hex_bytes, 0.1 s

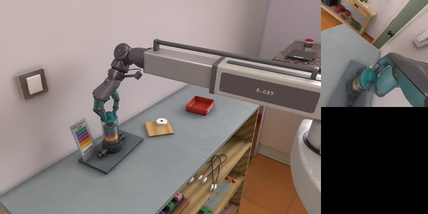R -198 501 853, 0 100 1, -72 1 -70, 30, tips 15 24 122, 24 69 123, 5 69 123, -7 28 65, -17 31 56. Base. Camera 1535, 0 48 87, 100 1 0

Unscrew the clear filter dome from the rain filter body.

7FA8007F98028069F99318037CC7F380083A80080283B8018028038237FB7FF813800800800
